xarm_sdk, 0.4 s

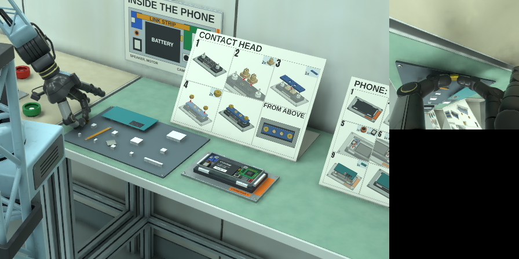R 697 62 9, 11 -49 -86, 99 8 8, 10, tips 0 -18 159, 30 125 157, 0 16 161, -30 125 157. Camera -920 -647 975, 85 19 -49, 24 -97 3
arm.set_servo_cartesian([696.9, 62.1, 9.0, 174.6, 30.0, 92.1])
arm.set_gripper_position(58)
arm.move_thumb(0.0, -17.8, 158.7)
arm.move_index(30.3, 124.8, 156.9)
arm.move_middle(0.0, 15.9, 161.4)
arm.move_ring(-30.3, 124.9, 156.6)

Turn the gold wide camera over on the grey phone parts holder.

arm.set_servo_cartesian([696.9, 62.0, 8.5, 174.6, 30.0, 92.1])
arm.set_gripper_position(0)
arm.move_thumb(0.0, -16.5, 156.2)
arm.move_index(30.3, 116.6, 163.9)
arm.move_middle(0.0, 11.9, 158.4)
arm.move_ring(-30.3, 116.9, 163.7)
